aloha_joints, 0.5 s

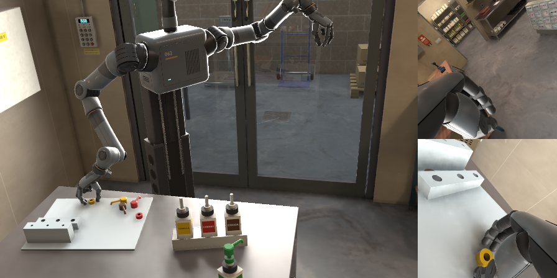R joints -53 33 -8 108 -9 -73 134, 90 -505 894, 0 0 -100, -41 -91 0, 36, tips 16 20 124, 26 72 124, 6 73 124, -13 40 67. L joints -25 81 54 118 74 -91 37, 427 539 1430, 0 0 -100, -90 -44 0, 5, tips 17 -36 124, 24 -57 125, 6 -57 125, -13 -40 67. Torso joints 907. Base. Camera 1709 -929 1906, -75 49 -43, 57 82 -7
[-0.442, 1.407, 0.944, 2.065, 1.290, -1.585, 0.639, 0.05, 0.017, -0.036, 0.124, 0.024, -0.057, 0.125, 0.006, -0.057, 0.125, -0.013, -0.040, 0.067, -0.929, 0.578, -0.141, 1.885, -0.163, -1.268, 2.334, 0.38, 0.016, 0.020, 0.124, 0.026, 0.072, 0.124, 0.006, 0.073, 0.124, -0.013, 0.040, 0.067, 0.907, 0.000, 0.000, 0.000]

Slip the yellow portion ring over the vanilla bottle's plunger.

[-0.442, 1.408, 0.944, 2.065, 1.290, -1.586, 0.640, 0.05, 0.017, -0.036, 0.124, 0.024, -0.057, 0.125, 0.006, -0.058, 0.125, -0.013, -0.041, 0.067, -0.928, 0.579, -0.142, 1.883, -0.164, -1.268, 2.334, 0.24, 0.016, 0.027, 0.124, 0.026, 0.066, 0.124, 0.006, 0.065, 0.124, -0.013, 0.040, 0.066, 0.907, 0.000, 0.000, 0.000]
